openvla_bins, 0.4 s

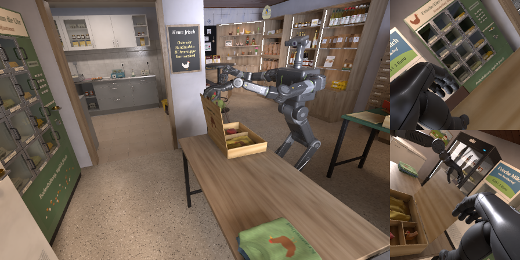R 280 -434 1718, -12 99 -10, -29 -13 -95, 62, tips 15 8 124, 21 85 125, 4 85 125, -12 86 121, -28 88 109. L 100 -230 1309, -51 76 41, 86 50 15, 46, tips 15 -16 124, 21 -77 125, 4 -77 125, -13 -78 122, -28 -80 109. Base. Camera 1543, -6 -91 -42

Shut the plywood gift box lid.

128 128 128 128 128 128 165 128 128 128 128 128 128 128 128 128 128 128 128 128 128 128 126 131 129 128 128 128 124 128 128 128 128 128 128 128 128 128 128 128 128 128 128 128 128 128 128
